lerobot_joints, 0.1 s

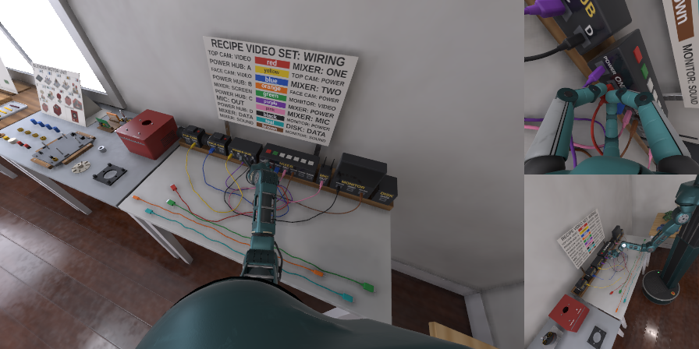R joints 21 25 83 24 -66 59, 660 -227 79, 66 -55 -51, -36 -83 43, 8, tips 0 -17 152, -1 -1 145, -16 9 152. Torso joints 693. Base. Head -18 50. Camera 102 -22 734, 62 -20 -76, -30 -95 0
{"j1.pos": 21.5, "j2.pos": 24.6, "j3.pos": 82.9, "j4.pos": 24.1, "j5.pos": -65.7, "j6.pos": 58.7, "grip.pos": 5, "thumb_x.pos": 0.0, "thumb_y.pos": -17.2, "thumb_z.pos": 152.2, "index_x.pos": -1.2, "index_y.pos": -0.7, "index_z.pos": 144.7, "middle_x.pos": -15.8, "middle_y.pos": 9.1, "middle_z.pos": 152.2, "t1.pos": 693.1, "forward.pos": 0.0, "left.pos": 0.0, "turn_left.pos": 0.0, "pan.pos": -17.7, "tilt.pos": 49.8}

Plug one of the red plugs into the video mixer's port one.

{"j1.pos": 22.0, "j2.pos": 25.7, "j3.pos": 80.8, "j4.pos": 24.6, "j5.pos": -64.9, "j6.pos": 57.7, "grip.pos": 0, "thumb_x.pos": 0.0, "thumb_y.pos": 0.7, "thumb_z.pos": 143.2, "index_x.pos": -8.1, "index_y.pos": -4.6, "index_z.pos": 139.8, "middle_x.pos": 6.1, "middle_y.pos": -3.8, "middle_z.pos": 138.3, "t1.pos": 693.0, "forward.pos": 0.3, "left.pos": 0.0, "turn_left.pos": 0.0, "pan.pos": -17.7, "tilt.pos": 49.8}
